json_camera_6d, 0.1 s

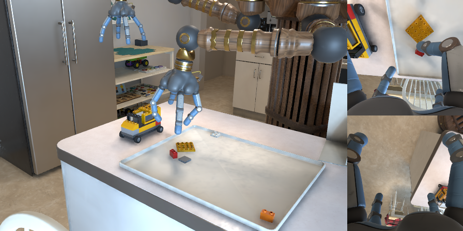R -257 -392 1648, -1 94 35, 37 33 -87, 195, tips 0 -110 179, 109 0 179, 0 109 179, -109 0 179. L -2 12 1139, -18 93 33, 98 14 14, 76, tips 0 48 179, 146 0 157, 1 -48 179, -146 0 157. Base. Camera 1439, 1 -94 -35
{"right": {"position": [-0.257, -0.392, 1.648], "rotation": [0.931, -0.121, 0.344, 0.365, 0.326, -0.872], "gripper": 0.195, "thumb": [0.000, -0.110, 0.179], "index": [0.109, 0.000, 0.179], "middle": [0.000, 0.109, 0.179], "ring": [-0.109, 0.000, 0.179]}, "left": {"position": [-0.002, 0.012, 1.139], "rotation": [-0.085, -0.348, 0.934, 0.980, 0.139, 0.141], "gripper": 0.076, "thumb": [0.000, 0.048, 0.179], "index": [0.146, 0.000, 0.157], "middle": [0.001, -0.048, 0.179], "ring": [-0.146, 0.000, 0.157]}, "base": [0.000, 0.000, 0.000]}

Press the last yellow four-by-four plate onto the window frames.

{"right": {"position": [-0.257, -0.391, 1.649], "rotation": [0.931, -0.122, 0.344, 0.365, 0.326, -0.872], "gripper": 0.195, "thumb": [0.000, -0.110, 0.179], "index": [0.109, 0.000, 0.179], "middle": [0.000, 0.109, 0.179], "ring": [-0.109, 0.000, 0.179]}, "left": {"position": [-0.002, 0.036, 1.148], "rotation": [-0.086, -0.347, 0.934, 0.980, 0.137, 0.142], "gripper": 0.076, "thumb": [0.000, 0.048, 0.179], "index": [0.146, 0.000, 0.157], "middle": [0.000, -0.048, 0.179], "ring": [-0.145, 0.000, 0.158]}, "base": [0.000, 0.000, 0.000]}
